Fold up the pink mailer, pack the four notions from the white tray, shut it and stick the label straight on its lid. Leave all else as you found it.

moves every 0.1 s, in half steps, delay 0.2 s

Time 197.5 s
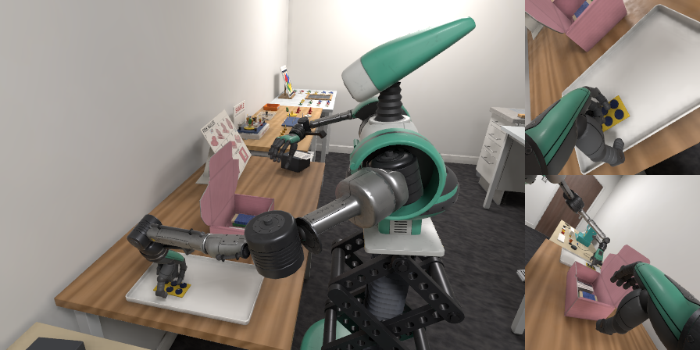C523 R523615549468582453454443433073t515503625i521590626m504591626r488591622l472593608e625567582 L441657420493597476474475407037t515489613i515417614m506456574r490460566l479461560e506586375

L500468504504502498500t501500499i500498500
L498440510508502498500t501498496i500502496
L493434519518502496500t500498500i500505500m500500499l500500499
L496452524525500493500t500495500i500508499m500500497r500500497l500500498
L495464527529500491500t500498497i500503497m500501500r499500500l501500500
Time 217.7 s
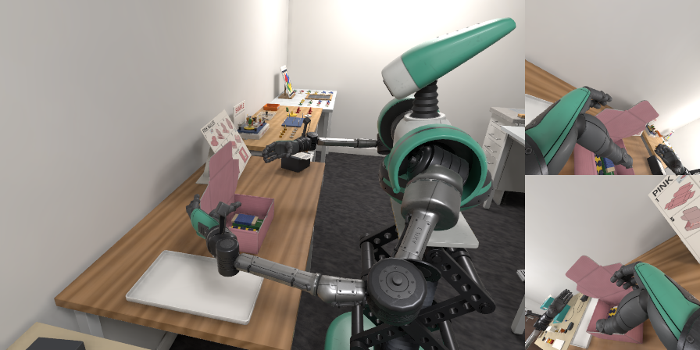C523 R518605550473507404404501527073t515503625i521590626m504591626r488591622l472593608e638606584 L470604446526500597597501474096t515512623i521394624m504394625r488394622l472395602e560603363

R512494505493498504500e506506495
hold
R500498500
hold
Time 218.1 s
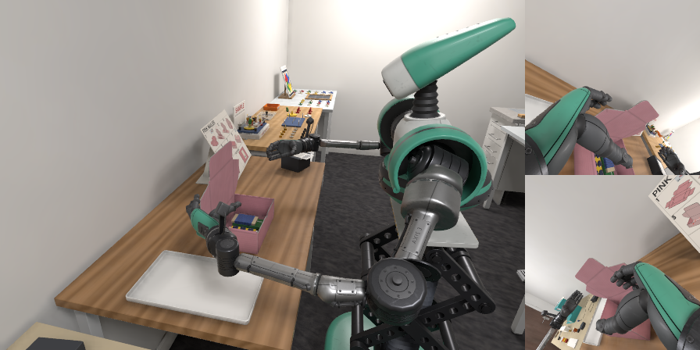C523 R521604551475500403403500525073t515503625i521590626m504591626r488591622l472593608e640607583 L470604446526500597597500474096t515512623i521394624m504394625r488394622l472395602e560603363

hold
R466498508i500501500e462518496 L485498505t500497501i500503501m500503500r500502500l500502501
R432498516500498500500t500499500i500502500m500501500r500501500l500501500e427526496 L467496510t500495501e475514530
R410498520e405522498 L453498514t500493502i500501500m500501500r500504500l500503502e467522543
R409500523e407510497 L452500515499498498500t500487502i500504501m500502500r500505500l500504502e468520544
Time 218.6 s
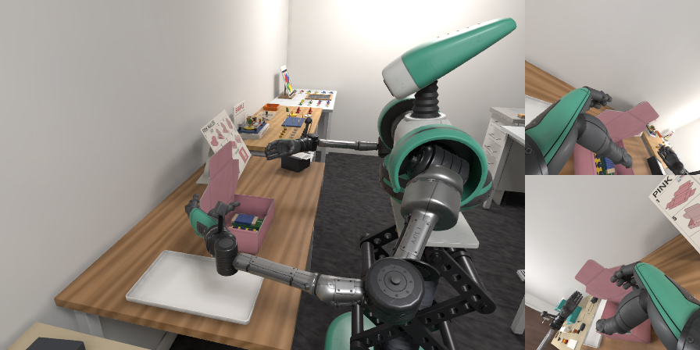C523 R515603553475500403403500525074t515503625i521591626m504591626r488591622l472593608e633610582 L467603447526500597597501474096t515510624i521396625m504396625r488395622l472397603e557604366

R410500522m500501500r500501500e407506492 L455500513t500497500i500505500m500505500l500501501e467512543
R414498520t500499500i500501500m500501500r500501500l500502499e407500488 L457498512t500498500i500507501r500504500l500502501
R414498520r500501500 L457500512m500505500r500504500
R412498521t500499500m500501500r500501500 L454500511t500497500i501505500m500505500r500504500l501503502
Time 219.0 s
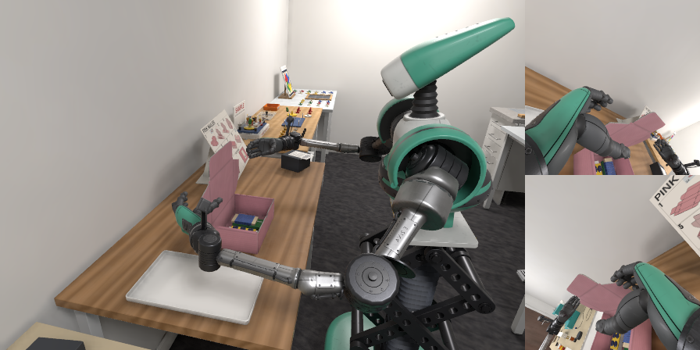C523 R497604557476499403403500524076t515502625i521592626m504592626r488593622l473592608e614612580 L458603450525500597597500475087t515503625i520402625m504400625r488400622l472400604e550607375

R410498522l499503499 L454500511t500497500m500505500r500504500l501501501
R418498520502500499500 L459500511m500504500l500502501
R448496512 L475500508t500494500i500503500m500503500l500503501
R479498503 L490498503498500501500t500500499i499500500m500501500l500501500
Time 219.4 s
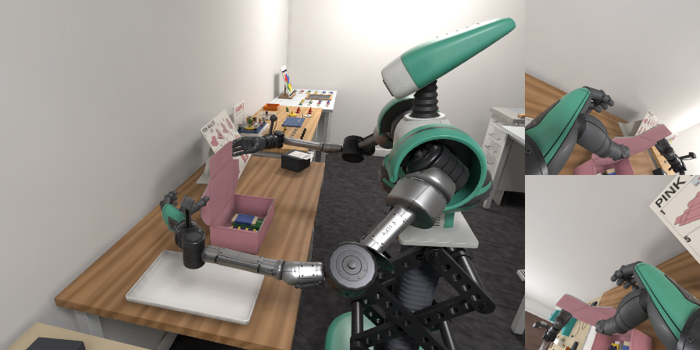C523 R480604562476499403403500524077t515501625i521593626m504593626r488593622l473594608e593609575 L449603452525500597597500475079t515500625i521407625m504405625r488405622l472402606e543606383

Lt500496500i500503500m500502500l500502501
Lt500503500i500499500m501500500
Lt500502500m500499500
R493500477 L505500524i500498500m500499500
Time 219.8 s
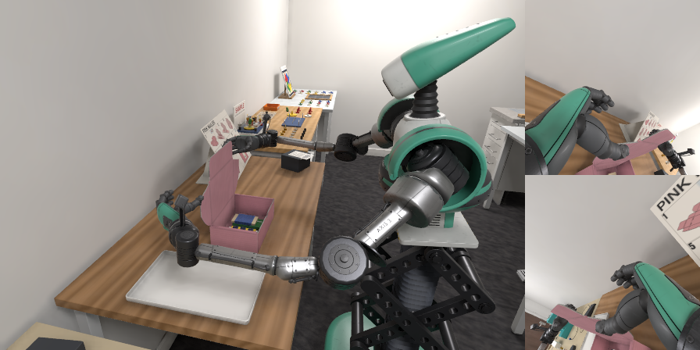C523 R477603563476500403403500524077t515501625i521593626m504593626r488593622l472595607e590607574 L447603452525500597597500475074t515497625i521409625m504407625r488406622l472404606e541605385

R480500432 L514500569
R470500394e494518483 L525498606
R467498383e488516479 L527498618
R470498399i500501500r500499500l500499501e485512478 L524498604t500498500i500501500m500501500r500502500l500501501
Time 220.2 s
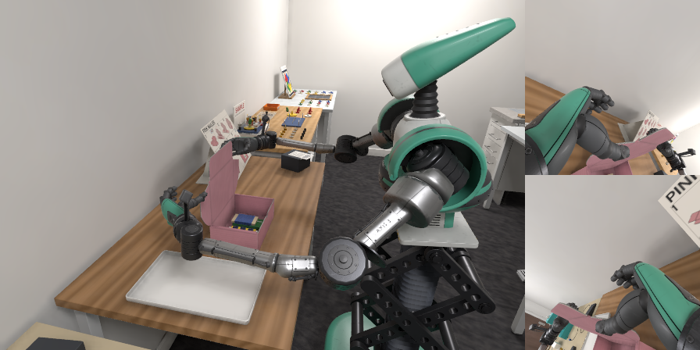C523 R473604551476500403403500524077t515501625i521593626m504593626r488593622l472595607e590610572 L450603464525501597597500475078t515500624i521407625m504406625r488406622l472405607e542607387

R476498423t501506500i500498500m500498499e483508479 L517498581t500492500i500504500m500502500
R483500446t500501500i500499500m500498500r500498500l500498501 L511498559t500496500m500504500r499504500l500503501
R484500459t500503500i500497500m500497500r500497500l500498501 L507498546t501490500i500505500
R490498471500502500500t500503500i500497500m500495501r500495500l500496502 L507500532500498500500t500499500i500502500m500502500r500501500l500504501
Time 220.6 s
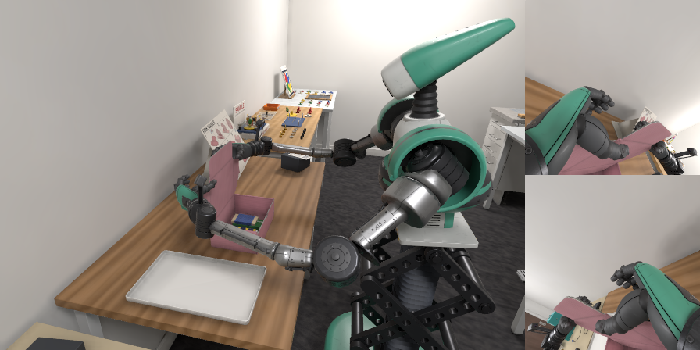C523 R468604534475499403403500525073t515504625i521592626m504591625r488592622l472593608e586612568 L453603482525500597597500475070t515494625i521410625m504408625r488408622l472407608e540609392

R497498486500504500500i500497500m500496500 L504500513t500498500m500501500r500504500
R505500496500504500500t500504500i500497500m500495500r500495500l500495501 L505498502500496500500t500490500i500507500m500505500r500506500l500505501e504498489
R506500499500504500500t500504500i500497500r500496500 L507498496500496500500t500499500i500502500m500502500r500502500e505498484
R506500499500504500500i500497500m500495500r500495500l500495500 L507500496500496500500t500497500i500505500m500505500r500505500l500505500e506500486
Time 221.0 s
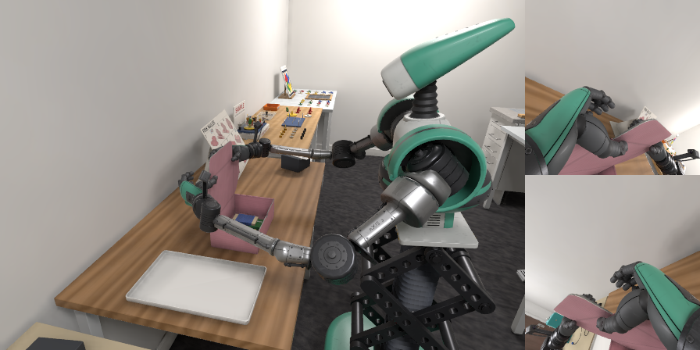C523 R467604531474499404404500526066t515507625i521589626m504587626r488587622l472589609e586612567 L454603486524500597597500476063t515490625i521414625m504411625r487413622l472411609e540610393

R506500499500504500500t500503500i500497500m500496500r500496500 L505500497500496500500t500504500m500505500r500504500e506502490
R506498499500504500500t500504500i500496500m500495500r500495500l500496500 L505498497500494500500i500505500r500505500l500505500e506502490
R506500499500506500500m500496500r500496500l500497500 L505498497i500504500m500505500r500505500e506502490
R506500499t500499500i500492500m500495500r500495500l500496500 L506498499502496499500i500505500m500505500r500505500l500505500e506502490
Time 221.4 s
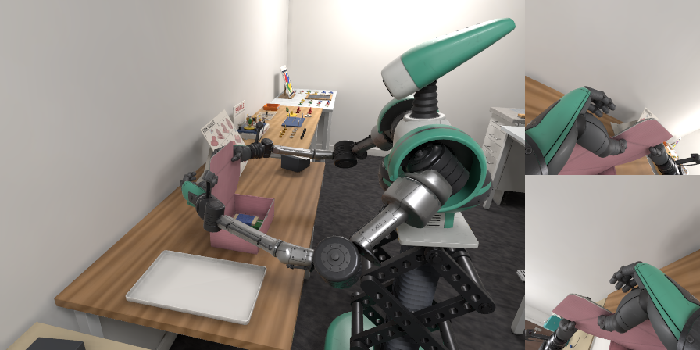C523 R468603530471500404404500529059t515510625i521585626m504582626r488582622l473584609e588613568 L455603485521501598598500479057t515489625i521418625m504417625r487417622l472417609e541610391

R506500499500504500500i500496500m500496500r500496500l500496500 L506500499502496499500i500504500m500505500r500505500
R506498499500504500500i500495500m500494500r500495500l500496500 L506500499500494500500i500505500m500505500r500505500l500505500
R507500496500506500500i500494500r500496500l500496500 L506500499500494500500i500504500m500505500r500505500
R507500496500506500500m500495500r500495500l500496500 L509498500500494500500i500505500m500505500r500505500l501505500
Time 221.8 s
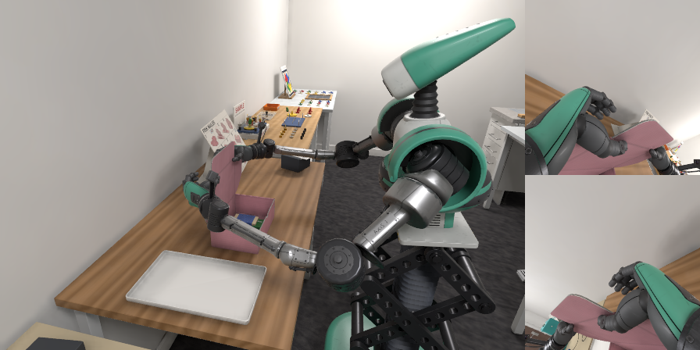C523 R469604530468500405405500532053t515509625i521579626m504576626r488576622l473578609e591613569 L456603485518500598598500482053t515491625i521424625m504423625r487423622l472422609e543610389

R506500495500508500500i500494500r500496500l500496500 L509498500500494500500i500504500m500505500r500504500
R506498495500508500500i500494500m500495500r500495500l500496500 L510498502500494500500i500505500m500505500r500505500l500505500
R508498494500508500500t500506499i500497499m500499499r500494500l500494500 L510500502500492500500t500499500i500502500m500502500r500505500l500504500
R508500494500508500500t501515499i500494498m500497499l500495500 L511500504502492499500t501489499i500504499m500501499r500505500l500504500
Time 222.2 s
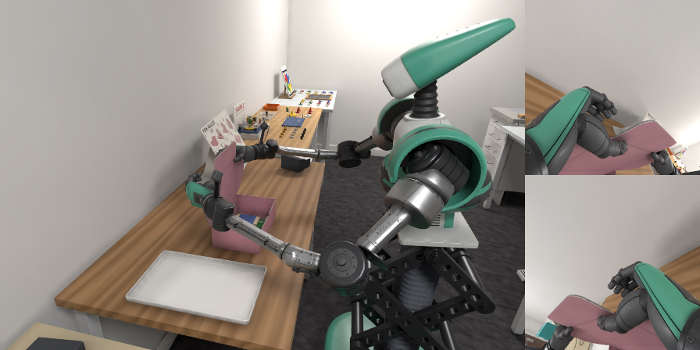C523 R470604530464500407407500536048t515508625i521571626m504570626r488571622l472573609e593614571 L457603485514501599599500486047t515492625i521430625m504429625r487429622l473428609e544610386

R509500491498508501500t502526496i500490497m500496498 L513498505502492499500t501475496i500511497m500505498r500504500l500503500
R507500488498510501500 L512498507502490499500t502474496i500513497m500507498r500504500l500504500
R506500486500514500500t502524494i500490497m500495498 L514500511500488500500t502471493i499515496m500510498r500504500l500505500
R505500484500516500500 L513500514500486500500t502480494i499510497
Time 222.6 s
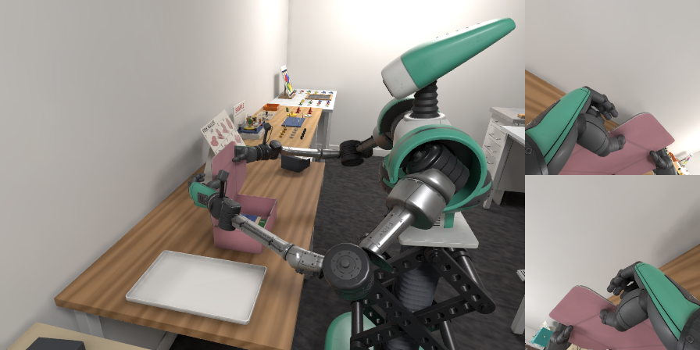C523 R472603529460500408408500540026t516524623i521563623m504567624r488566622l472569609e595613572 L459603485509501600600500491027t515477623i521438624m504433624r487434622l472432609e545610384

R505498484498516501500t502519494i500487497m500488498r500496500l500495500 L515500513502484499500t502481493i499512497m500510499r500506500l500506500
R506494477498514501500i500489498m500489499r500490500l500490500e489412550 L516498514503484501500i500512497m500509499r500509500l500508500
R509496482499516503500i499488497m500490499r500490500l500489500e480392550 L520498517503484501500t501490496r500509500l500509500
R507500483498522501500t501505499i499487497m500493500r500490500l500490500e474402533 L521498525502482499500t500496500i500511497m500505500r500508500l501508500
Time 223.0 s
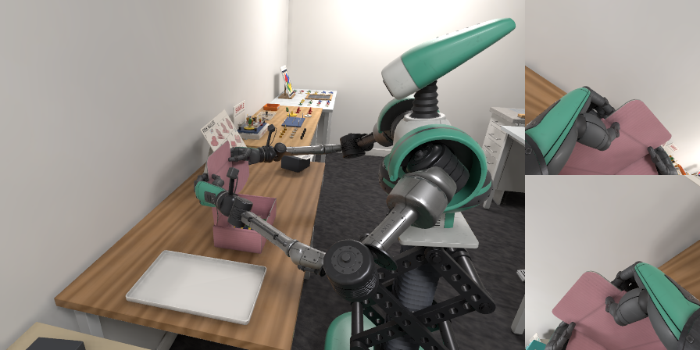C523 R473603525451500413413500549000t516544618i521556623m504556622r488562622l472564609e597603581 L461603486498501600600500502000t516458619i520446623m504445623r487442622l472440609e544603378

R503504474500524500500t500502500i499491498m500495500r500495500l500495500e470436510 L523502533501478497500t500501501i499507498m500503500r500503500l500502500
R497502466502520499500t501500500i500497499m500499499r500502500l500501500e470466497 L519500535500480500500i499502499m500501500r500499500l500499500
R494502465501514497500t500502500i500499499l500503500 L514502533500486500500t500498499i500501499m500500499l500498500
R493502472499510498500t500501500i501500499m500501499r500504500 L508500525502490499500i500500499m500499499r500497500l500498500
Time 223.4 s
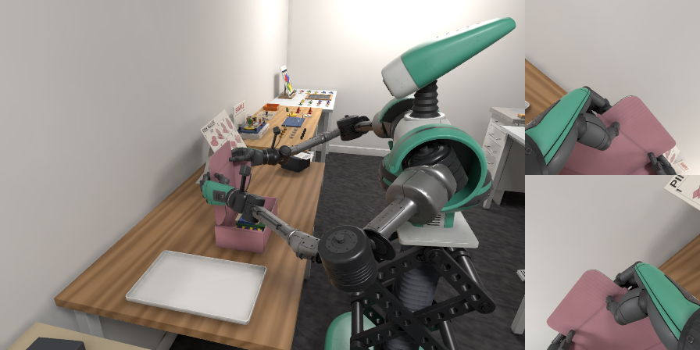C523 R473603523438500421421499562000t516543618i521555624m504554624r488554622l472558610e593588585 L464603489484500599599501516000t516460620i520446624m504446624r487447622l471444610e540594377

R493498472500508500500t500502500i501498499 L508500525501492497500t500497499
R494498474498510501500t500501500i500498499r500502500l501500499 L508500525502490499500t500498499i500501500m500499500r500498500l500499499
R495498476498512501500t500499500i500499499m500502499r500503500l501501499 L508500525502488499500t500501500i500499500m500497500r500496500l500498500
R495500476497514499500t499490502i500506499m500509499r500509500l501507499 L507502523504486498500t499511502i500489500m500488501r501493499l501489499
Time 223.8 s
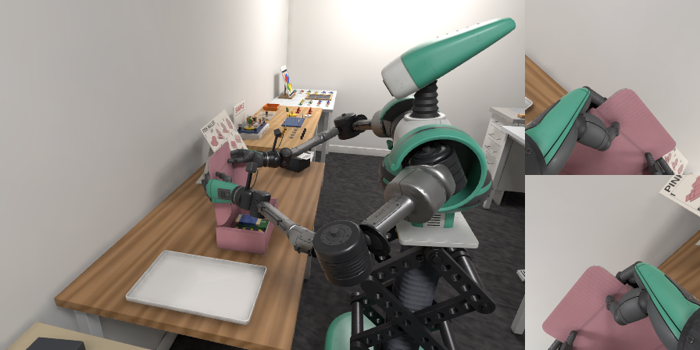C523 R472604522433500426426499567000t517543618i522558624m503556623r488558622l471563610e591588585 L463603491478501597597501522000t517459619i520444624m504445623r487444622l471440610e539593378

R493500477499514498500t499490504i500503500m501509501r500507500l500505499 L505502524504484498500t499510503i500493500m500493501r500492500l501493500
R491500482500516500500t499482505i499509501m500511502r500509500l501509499 L503502519502484499500t499517504i501488500m500490501r500489500l502490499
R493500490498516501500t499484504m500505502r500505500 L499502512502484499500t499514504i501494501m500496501r500493500l502493499
R496500491498516501500t499478502i499512500m500508501r500508500l502509499 L498502510502484499500t499515502i500492501m500491501r500490500l502489499
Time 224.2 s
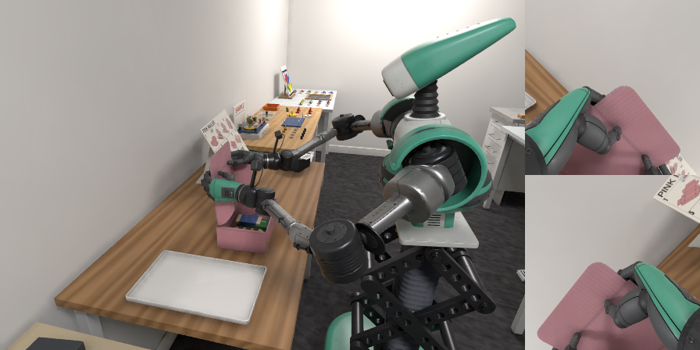C523 R471604520426500433433499574018t516532622i522565624m504565624r488567622l472571609e587588583 L463604493467501595595501533021t516471622i521434624m504436624r487435622l472430609e537594382

R495500494498514501500t499493501i499507500m500503501r500503500l502505500 L497500508502484499500t500505501i500498501m500495501r500496500
R494500496500514500500t500494500i500509500m500508500r500507499l502506499 L496500506502484499500t500506500i500494500m500491500r500492500l502492499
R494500496500514500500t500494500i500508500m500511500r500510499l501511499 L496502506502486499500t500509500i500490500m500488500r500489500l501488499
R496500495500510500500t500494500m500511500r500510500l501510500 L497502504502490499500t500507500r500494500l501490499
